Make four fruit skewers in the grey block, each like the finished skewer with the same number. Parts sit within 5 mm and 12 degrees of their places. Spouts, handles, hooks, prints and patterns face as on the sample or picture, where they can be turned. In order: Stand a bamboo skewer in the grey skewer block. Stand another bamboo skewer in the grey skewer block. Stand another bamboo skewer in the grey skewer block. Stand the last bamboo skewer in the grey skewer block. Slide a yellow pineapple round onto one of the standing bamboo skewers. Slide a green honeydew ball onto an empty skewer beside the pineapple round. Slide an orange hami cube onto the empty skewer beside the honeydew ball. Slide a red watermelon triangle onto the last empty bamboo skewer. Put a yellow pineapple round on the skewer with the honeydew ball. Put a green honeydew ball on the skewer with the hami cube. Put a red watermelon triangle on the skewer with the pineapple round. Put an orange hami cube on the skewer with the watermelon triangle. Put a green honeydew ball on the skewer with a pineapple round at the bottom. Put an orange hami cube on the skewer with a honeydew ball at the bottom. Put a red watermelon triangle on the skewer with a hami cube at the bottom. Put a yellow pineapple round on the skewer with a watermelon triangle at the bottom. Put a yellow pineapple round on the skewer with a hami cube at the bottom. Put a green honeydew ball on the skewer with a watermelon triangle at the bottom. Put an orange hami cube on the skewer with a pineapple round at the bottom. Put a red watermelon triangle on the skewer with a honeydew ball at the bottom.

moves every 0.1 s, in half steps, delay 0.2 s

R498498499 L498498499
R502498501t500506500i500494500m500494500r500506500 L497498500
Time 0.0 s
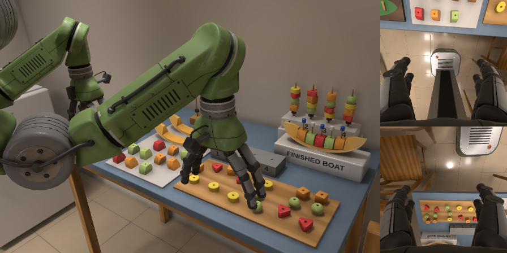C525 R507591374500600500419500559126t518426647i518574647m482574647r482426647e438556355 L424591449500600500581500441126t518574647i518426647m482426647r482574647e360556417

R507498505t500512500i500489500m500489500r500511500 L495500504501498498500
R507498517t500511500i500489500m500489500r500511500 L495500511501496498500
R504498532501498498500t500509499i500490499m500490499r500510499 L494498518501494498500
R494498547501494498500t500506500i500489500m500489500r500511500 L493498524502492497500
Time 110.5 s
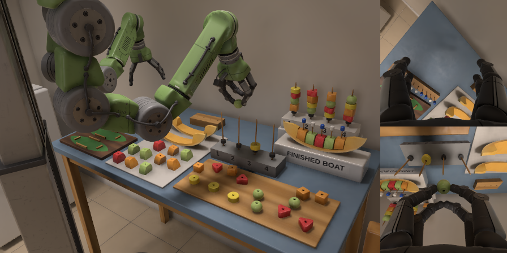C525 R532589485524592531421500561021t518482646i518519646m482507642r482493642e466579432 L441601598508598519599490508126t518574647i518426647m482426647r482574647e411578524

R498498498500500500500
hold
hold
R500500498
hold
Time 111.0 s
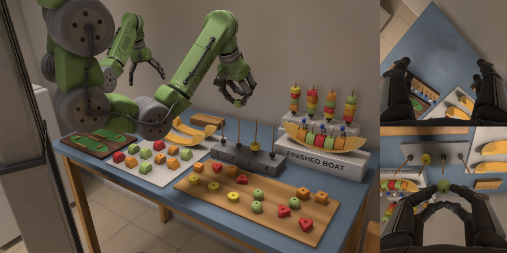C525 R532589485524592531421500561021t518482646i518519646m482507642r482493642e466579432 L441601598508598519599490508126t518574647i518426647m482426647r482574647e411578524

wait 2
R500510496
R500520494e502522498
R500526496e500524498
R500528498e494516496
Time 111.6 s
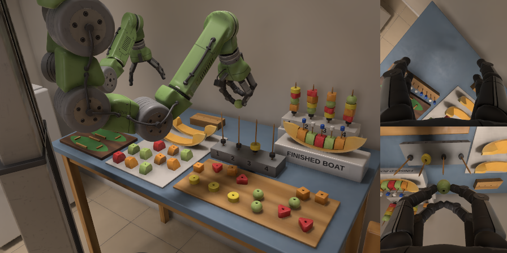C525 R532590485524592531421500561021t518482646i518519646m482507642r482493642e466579432 L441601598508598519599490508126t518574647i518426647m482426647r482574647e411578524

R498526498e490510495
R496526498e490514495
R496532498
R498540498
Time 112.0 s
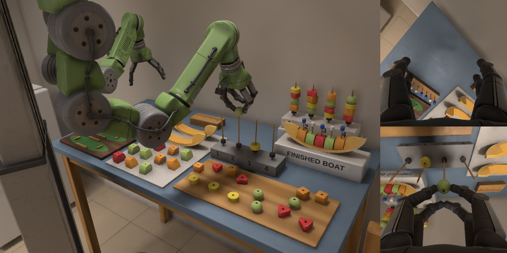C525 R533596485524592531421500561021t518482646i518519646m482507642r482493642e465584431 L441601598508598519599490508126t518574647i518426647m482426647r482574647e411578525

R498552500
R498560500
R496562500
R496564500
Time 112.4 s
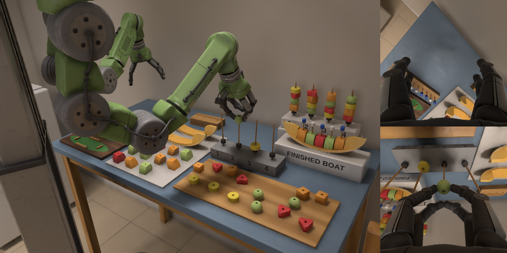C525 R532604485524592531421500561021t518482646i518519646m482507642r482493642e463588429 L441601598508598519599490508126t518574647i518426647m482426647r482574647e411578525

R496564500
R496560498
R496546498
R498528498t500508498i500487496m500498499r500502499
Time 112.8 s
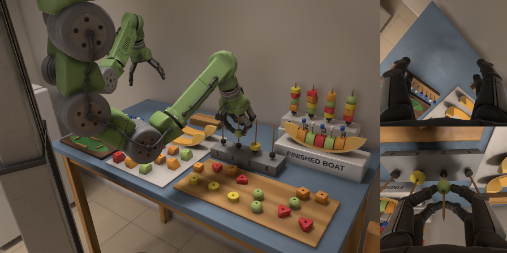C525 R532617485524592531421500561021t518482646i518519646m482507642r482493642e459593427 L441601598508598519599490508126t518574647i518426647m482426647r482574647e411578525

Rt500503499i500496499m500499500r500501500
R498502496t500499500i500501500m500501500r500499500
Rt500499500m500501500r500499500
R500502498t500498500i500502500m500502500r500498500
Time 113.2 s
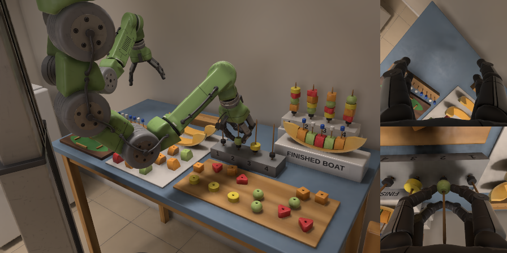C525 R531623486524592531421500561021t518482646i518519646m482507642r482493642e458594426 L441601598508598519599490508126t518574647i518426647m482426647r482574647e411578525

Rt500498500i500502500m500503500r500497500
Rt500495500i500505500m500508501r500492501
Rt500494500i500506500m500512503r500488503
Rt500496500i500503500m500512503r500488503
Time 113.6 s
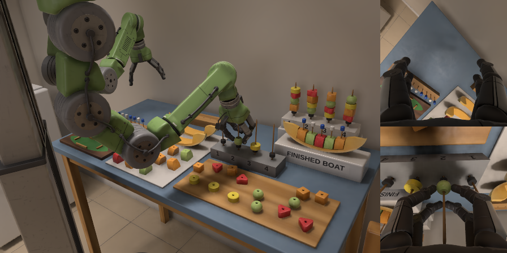C525 R531623485524592531421500561027t518479646i518522646m482509643r482491643e457594426 L441601598508598519599490508126t518574647i518426647m482426647r482574647e411578525

R498492498t500499500i500499500m500509502r500491502
R498484498i500498500m500506501r500494501
R498468498m500504501r500496501
R500450496
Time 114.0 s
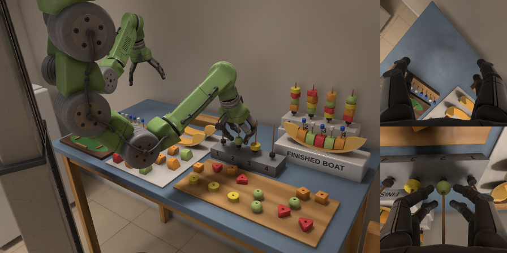C525 R531623485524592531421500561036t518474646i518526646m482521645r482479645e457594426 L441601598508598519599490508126t518574647i518426647m482426647r482574647e411578525

R501436488
R502428476500502500500t500499500i500501500m500502500r500498500
R503426460500506500500
R504430444500512500500
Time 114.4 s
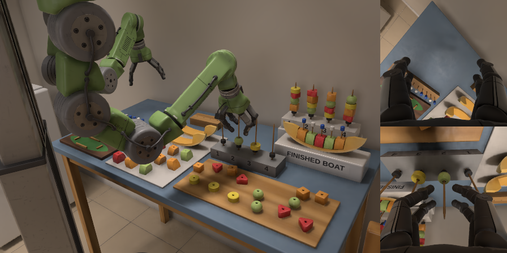C525 R532613484524592531421500561034t518475646i518525646m482525646r482475646e460592427 L441601598508598519599490508126t518574647i518426647m482426647r482574647e411578525

R508442436500522502500i500501500
R513456435498530502500
R514468439498534500500
R514476445500536500500
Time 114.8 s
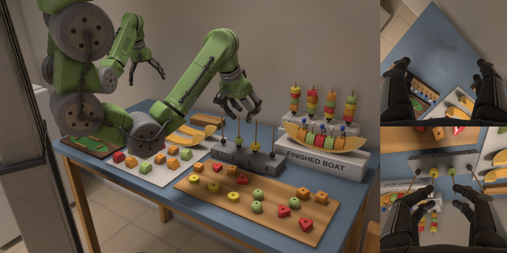C525 R533598474527592529427500569036t518474646i518526646m482526646r482474646e462586426 L441601598508598519599490508126t518574647i518426647m482426647r482574647e411578525

R516482449500538500500
R519486451498538500500
R521488455498538500500e504486496
R525490458500538500500e508486499
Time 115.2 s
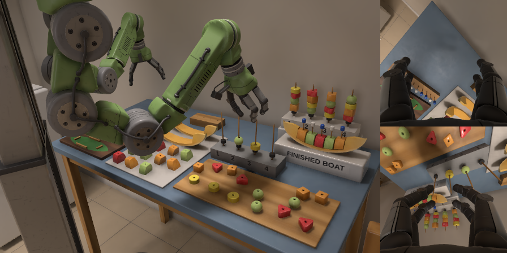C525 R537592461533592521448499586037t518474646i518526646m482526646r482474646e462584424 L441601598508598519599490508126t518574647i518426647m482426647r482574647e411578525

R527494458500536500500e514492499
R529498460500536500500e520496501
R533500462498538500500e522498504
R535506464498538500500e522498506
